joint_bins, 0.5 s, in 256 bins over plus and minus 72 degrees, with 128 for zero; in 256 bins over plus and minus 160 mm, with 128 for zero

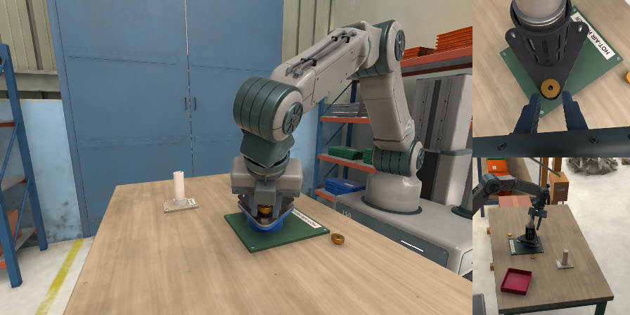R joints -15 41 2 76 -21 88 -36, 583 74 82, -27 -44 -86, -85 53 0, 29. Torso joints 404. Camera 796 420 270, -39 -90 -20, -92 40 0

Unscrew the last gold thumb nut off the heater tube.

129 122 128 139 128 123 128 68 128
